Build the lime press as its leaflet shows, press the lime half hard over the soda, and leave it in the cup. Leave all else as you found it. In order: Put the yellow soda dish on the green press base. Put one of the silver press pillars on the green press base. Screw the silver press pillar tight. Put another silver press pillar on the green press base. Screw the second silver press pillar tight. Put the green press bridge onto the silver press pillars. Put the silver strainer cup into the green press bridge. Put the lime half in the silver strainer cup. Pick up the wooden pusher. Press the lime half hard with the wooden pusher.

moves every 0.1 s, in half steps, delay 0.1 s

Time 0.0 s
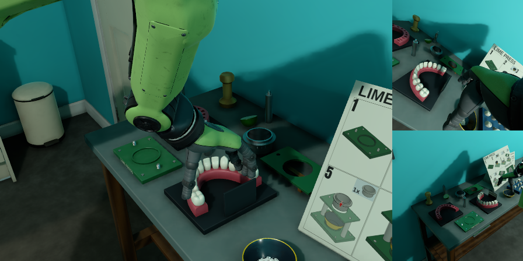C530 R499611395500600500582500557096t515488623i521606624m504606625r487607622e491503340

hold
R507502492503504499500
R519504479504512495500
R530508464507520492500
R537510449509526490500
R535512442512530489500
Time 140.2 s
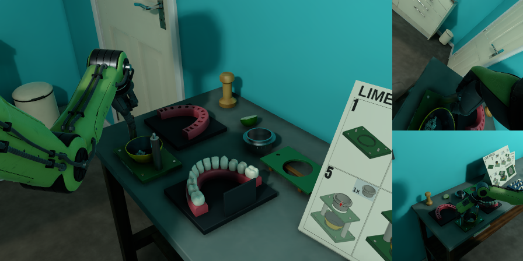C530 R447625479524597508469500595016t515525624i515569626m506543573r490540566e436588382

Rt500505500i500493500
Rt500504500i501493500
Rt500504500i501493500
Rt500506499i501492498
Rt502520493i504478491m500500499r500500498
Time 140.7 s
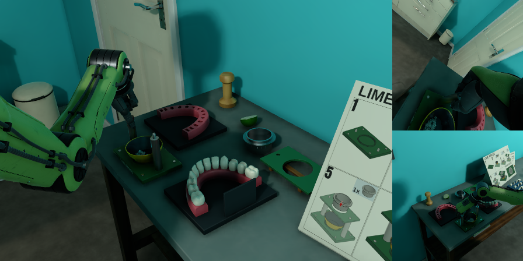C530 R447625479524597508469500595008t515530625i516562627m506543573r490540566e436588382

Rt504534484i507466481m500500497r500500497
Rt505538481i507463478
Rt505539481i507462478m500500497r500500497
Rt505538481i508462478m500500497r500500497
Rm500500497
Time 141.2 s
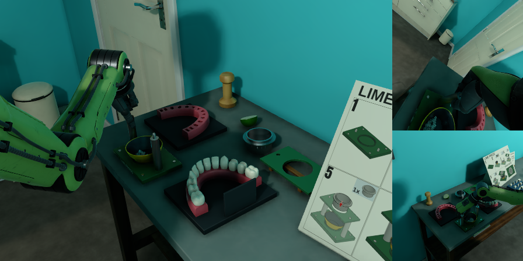C530 R447626479524597508469500595004t515532624i516559625m506544570r490540562e436588382

Rm500500497r500500497
hold
R500500500499504503500m500500497r500501497
R500500500498508505500
R500500500498510508500m500500497
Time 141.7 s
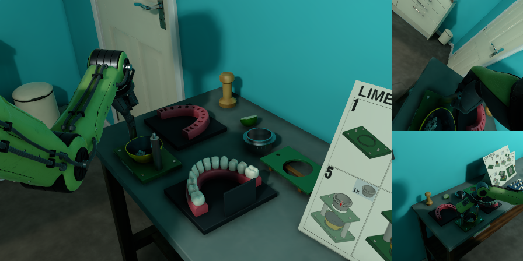C530 R447626479523597507471500596005t515532624i516560625m506544566r490541558e436588382

R500500500498510508500m500501498r500501499
R500500500498510508500
R503500501498510508500
R503500501498512508500
R502500499498512508500
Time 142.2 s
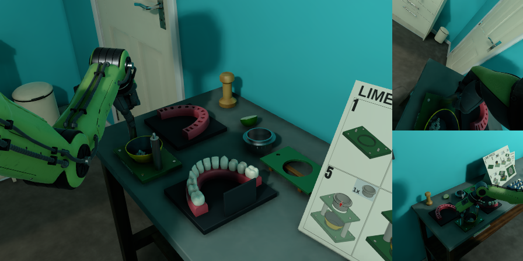C530 R447626479517599503480500598005t513532624i516559625m506545563r490542556e437587383

R502500499498510508500
R503500501499510507500t509538481m500500499r500501499
R503500501499512507500
R502500499499512507500
R503500501498512508500t511538481
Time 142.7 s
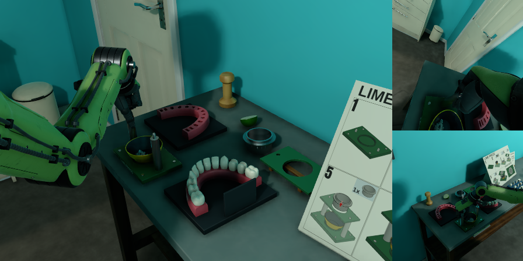C530 R447626479510599501489500599005t511532624i516559625m506545562r490543556e438587384

R503500501498512508500
R502500499499512507500
R502500499499510507500
R502500499499512507500t513538480i508463479
R503500498499512507500
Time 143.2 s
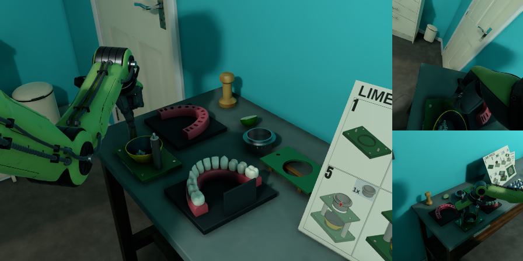C530 R447626480504600500499500600005t510533624i516559625m506545562r490543555e438587384

R503500498499512507500
R503500498499512507500t515538480
R504500500499512507500
R504500500499512507500
R503500498500512509500
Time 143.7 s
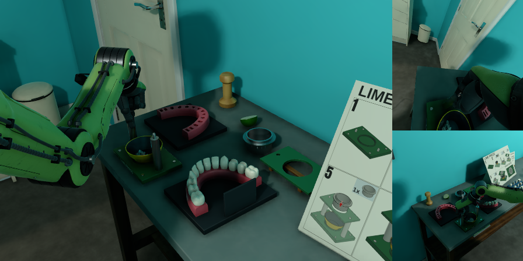C530 R447626480497600500509500600004t510533623i516559625m506545562r490543555e439587383

R503500498500512509500t517538480
R503500498502512508500
R503500498502512508500
R503500498500512509500
R504500500500512509500t518538479
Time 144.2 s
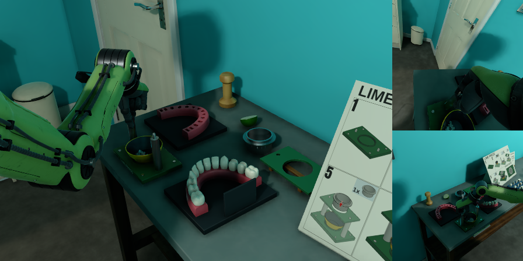C530 R447626479490600502519500598004t510533623i516559626m506545562r490543555e439588383

R503500498502512508500
R499500498502512508500
R498500501502512508500
R498500501502512508500
R497500499502512508500
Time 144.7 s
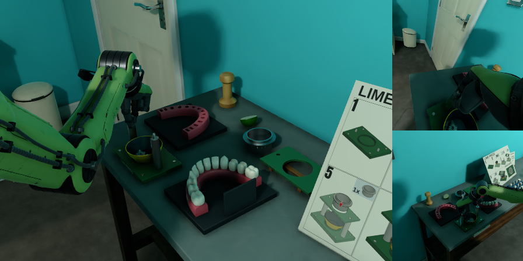C530 R448626479484599505529500596004t512533623i516559625m506545562r490543555e440589382

R498500501502510508500t517538480i508464480
R498500501
hold
hold
R498500501500500500500
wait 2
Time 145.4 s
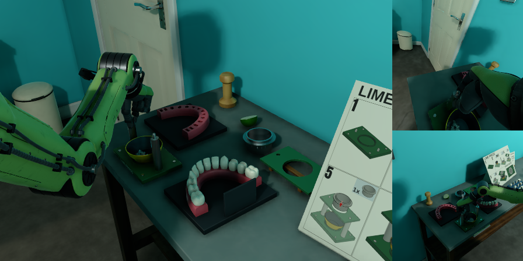C530 R448626479481598507533500594004t512533623i516559625m506545562r490543555e440590381

hold
hold
hold
Rt512531485i506471486
Rt505512496i502488496
